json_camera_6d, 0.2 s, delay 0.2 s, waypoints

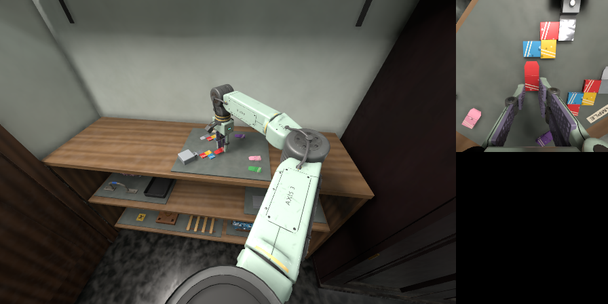R -21 -27 768, 0 75 67, -62 -52 59, 24. Camera 526, 0 -75 -67
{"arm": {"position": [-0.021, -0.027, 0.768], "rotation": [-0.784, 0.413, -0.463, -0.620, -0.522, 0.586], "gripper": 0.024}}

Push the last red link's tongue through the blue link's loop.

{"arm": {"position": [-0.024, -0.020, 0.771], "rotation": [-0.784, 0.413, -0.463, -0.620, -0.522, 0.585], "gripper": 0.022}}
